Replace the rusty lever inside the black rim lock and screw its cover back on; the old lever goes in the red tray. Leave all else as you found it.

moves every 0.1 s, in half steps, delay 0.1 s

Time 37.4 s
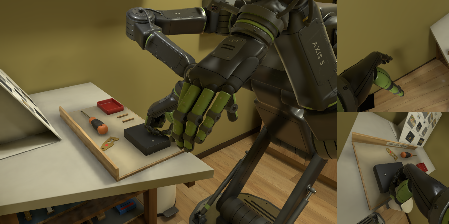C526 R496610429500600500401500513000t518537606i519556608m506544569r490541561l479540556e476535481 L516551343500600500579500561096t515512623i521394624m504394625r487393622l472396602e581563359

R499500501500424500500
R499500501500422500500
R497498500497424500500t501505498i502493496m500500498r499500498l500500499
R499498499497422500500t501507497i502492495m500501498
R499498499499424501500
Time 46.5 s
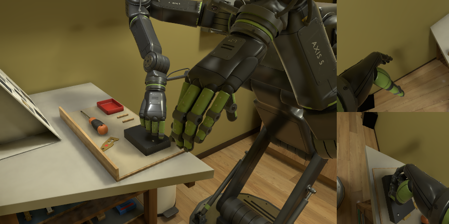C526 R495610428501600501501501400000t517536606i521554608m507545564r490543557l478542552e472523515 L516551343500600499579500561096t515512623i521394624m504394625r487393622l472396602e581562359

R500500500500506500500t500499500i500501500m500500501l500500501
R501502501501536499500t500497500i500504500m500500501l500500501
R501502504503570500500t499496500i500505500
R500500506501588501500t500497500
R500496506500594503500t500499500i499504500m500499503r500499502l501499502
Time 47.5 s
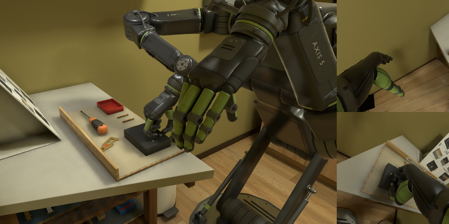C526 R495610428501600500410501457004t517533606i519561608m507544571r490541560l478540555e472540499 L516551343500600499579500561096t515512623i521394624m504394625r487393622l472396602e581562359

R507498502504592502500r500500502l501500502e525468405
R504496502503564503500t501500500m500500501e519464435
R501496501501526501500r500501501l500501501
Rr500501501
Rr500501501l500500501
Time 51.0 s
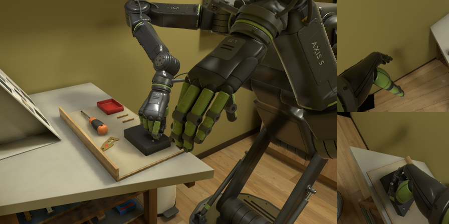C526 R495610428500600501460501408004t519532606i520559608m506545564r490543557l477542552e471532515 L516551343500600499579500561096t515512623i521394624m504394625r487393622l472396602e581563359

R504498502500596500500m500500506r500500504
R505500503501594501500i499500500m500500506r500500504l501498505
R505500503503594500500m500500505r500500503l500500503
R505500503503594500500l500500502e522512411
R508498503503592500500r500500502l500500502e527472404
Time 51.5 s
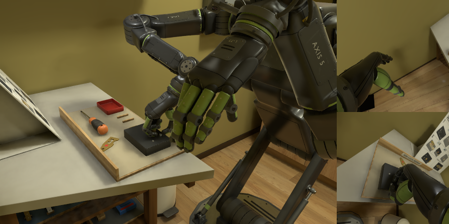C526 R495610429501600499404500473004t518533606i518561608m506544572r490542563l479540557e473543495 L516551343500600499579500561096t515512623i521394624m504394625r487393622l472396602e581562359

R507496502501564501500r500500502l501499502e519468435
Rm500500501
R501498504503506500500r500499501
Rt500503500i500496500r500499501
Rt500504500i500495500r500499501e500494497
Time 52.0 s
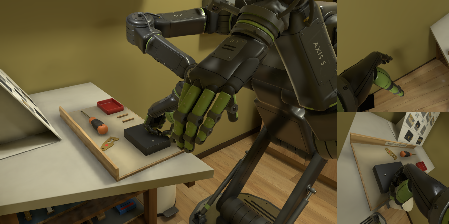C526 R496610429500600500402500519004t518533606i518561608m506544574r490541565l479539559e476539482 L516551343500600500579500561096t515512623i521394624m504394625r487393622l472396602e581562359

Ri500495500e502484493
Rt500498500i501495500
R500498500i501495500
Rt500499499i500498498
Rt500503498i500497497m500500498r500500498l500500498
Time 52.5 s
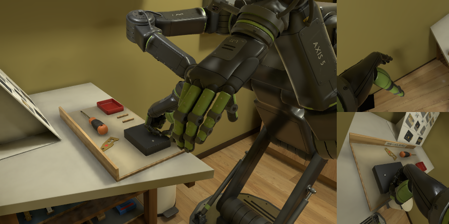C526 R496609429500600500402500519000t518534606i519555609m506544574r490540566l479539559e477537481 L516551343500600500579500561096t515512623i521394624m504394625r487393622l472396602e581562359

Rm500500497r500500497
Rt501503499i501497498m500500497l500500497
R503498500500498500500m500500497r500500497
Rt501503499i501495498m500500497l500501498e500488497
R501498501500496500500t501504499m500500497r500500497l500501498
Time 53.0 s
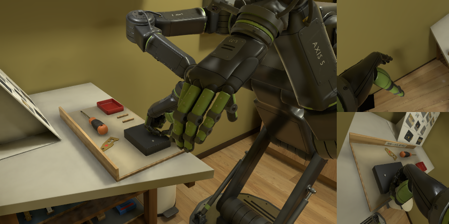C526 R496610429500600500402500519000t518536605i519555607m507544571r490540563l479539557e476537481 L516551343500600499579500561096t515512623i521394624m504394625r487393622l472396602e581562359

R501498501500494500500i501494497m500500497r500501498l500501498
R500498500499472501500t500506498i501493496m500500497r500501498l500501498
R500498500499442501500i501492496
R499500501500426500500t501507497m500501498r499501498l500500498
R497500500500424500500i502491495e483482559
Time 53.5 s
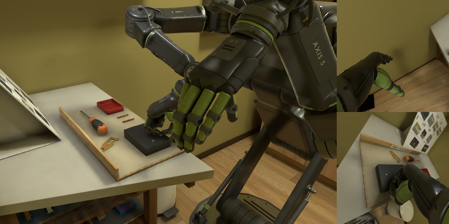C526 R495609429500600500400500496000t517536606i519555608m507544566r490541559l478541554e475533484 L516551343500600500579500561096t515512623i521394624m504394625r487393622l472396602e581562359

R497500500500424500500
R499500499500424500500t501508496i502490494m500500498r500501498l500501499
R499500499499422501500
R499500499497424500500
R499498499499424499500e498496566
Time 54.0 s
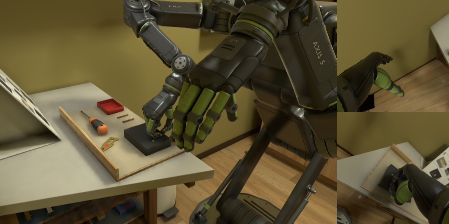C526 R495609428500600500429500430000t518536606i519554608m507545564r490543557l478542552e471527502 L516551343500600499579500561096t515512623i521394624m504394625r487393622l472396602e581562359

R499498499500424500500e498508566
R500500500500424500500e500498545
R501498499500426500500
R500498497497450500500
R499498499497480500500t500508496i501492495e501488499
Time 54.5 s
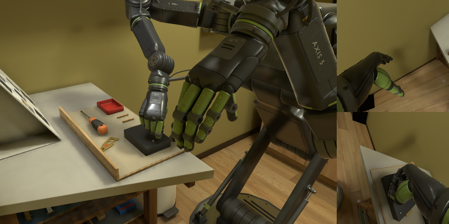C526 R495610428500600501493501400000t518536606i519554608m507545563r490543557l478542551e472523514 L516551343500600499579500561096t515512623i521394624m504394625r487393622l472396602e581562359

Rt500504498i500497498
R499498501500504500500t500499500i500501500
R500500503503534500500t500497500i500503500
R500502506503572500500t500496500i500505500
R500500506500592500500t500499500
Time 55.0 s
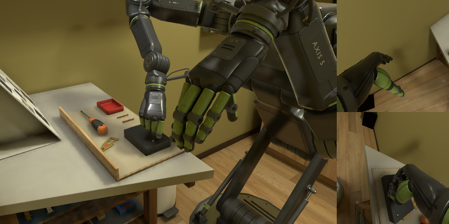C526 R495610428500600501493501400000t518535606i519555608m507545563r490543557l478542551e471525515 L516551343500600499579500561096t515512623i521394624m504394625r487393622l472396602e581562359

R501498504499596501500i500504500m500500501r500500501l500500501
R504498504500594500500m500499505r500499502l501498504e502536431
R505498503500594500500i499502500m500500506r500498506l500499503
R504498502501594501500m500500506r500499504l501498505
R505498503503596500500t499499500m500500506r500500504l500500503
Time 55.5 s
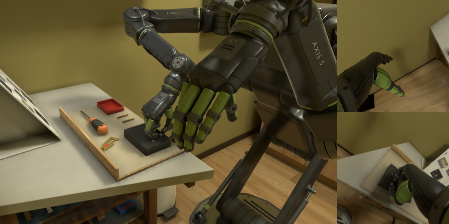C526 R495610429501600499419500441004t518534606i519561608m507544567r490541559l478540554e471538504 L516551343500600499579500561096t515512623i521394624m504394625r487393622l472396602e581563359

R507500505503596500500m500500502r500500503e522512411
R507500502503592500500m499500502l500500502e527476407
R506496500501562501500m499500502r500500502l501499502e519472437
R504496502501526501500r500500502l501499502
Rr500499501
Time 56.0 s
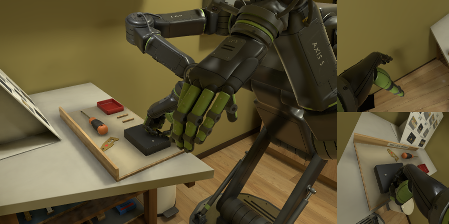C526 R496610428500600499401500517005t517533606i518561608m506544573r490541565l478540558e476539482 L516551343500600500579500561096t515512623i521394624m504394625r487393622l472396602e581563359

Rm500500501r500499501
R500498503
hold
Rt500504500i500495500
Re503484492
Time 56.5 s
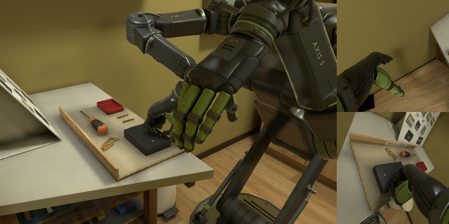C526 R496610429500600500402500519004t517533606i518561608m506543574r490540566l479539560e476538482 L516551343500600500579500561096t515512623i521394624m504394625r487393622l472396602e581563359

R500496500i500495500
R500496500500498500500t500500501i501495500e503482492
R501498501500496500500t500497501i500495500e502486496
R501498501500496500500t500499500i500499499e500490497
R501498501500486500500t501502498i501497497m500500498r500500498l500500499e497492505
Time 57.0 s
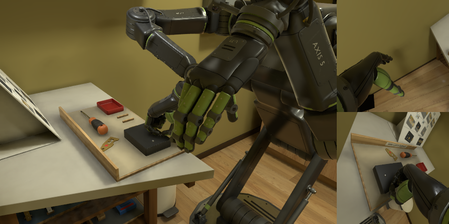C526 R496609429500600500402500517000t517534607i518556609m506543574r490540566l479539560e477534480 L516551343500600500579500561096t515512623i521394624m504394625r487393622l472396602e581563359

R501500501500456500500m500500497r500500497l500500498
R499498501500432500500t501504498i501495498m500500497l500500497
R499498501500424500500m500500497r500500497e481486557
R499498501499424499500t500504499i501495498m500500497l501501498
R497498500499424499500t500505498i501494497m500500497r500501498l501501498
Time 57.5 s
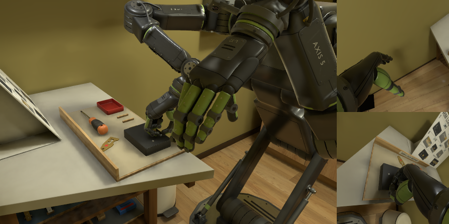C526 R495609428500600501406500467000t518536606i519555608m506544570r490540562l478539557e474530489 L516551343500600500579500561096t515512623i521394624m504394625r487393622l472396602e581562359

R497498500499424501500t500506497m500500497r500501498
R499498499499424501500t500507497i501493496r500501498l500501498
R499498499499422499500t500508496m500501498r500501498
R497498500499424499500e498504569
R497500500499424499500t500509495i501491495m500501498r500501498l500501498e499514559
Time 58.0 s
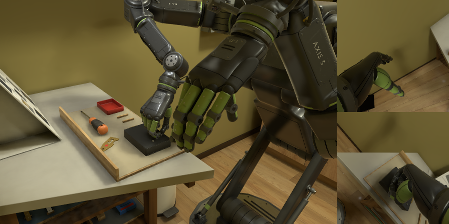C526 R495609428500600501452501412000t518535606i519554608m506544566r490541559l479541554e471525506 L516551343500600499579500561096t515512623i521394624m504394625r487393622l472396602e581562359

R499500499499424499500
R499498499497436500500t500510495m500500498r500501498l500501498
R497498497497464500500e503474495
R496498498t500506497i501494497
Rt500501499i500499499m500500501r500500501l500500501
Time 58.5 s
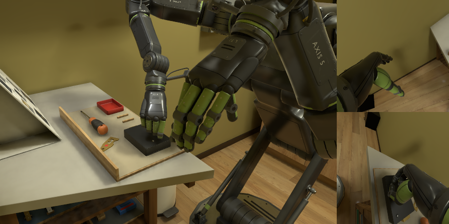C526 R495609428500600500503500400000t518535606i519554608m506545564r490542557l478542551e472521513 L516551343500600499579500561096t515512623i521394624m504394625r487393622l472396602e581562359

R496500501501518501500t500498500i500502500
R498502504503554500500t500496501i499505500
R500500506501584499500t500496501
R500498506500594500500t500499500i499504500l500499500
R503498503500596503500t500501499i500503500m500501503r500500502l500500501
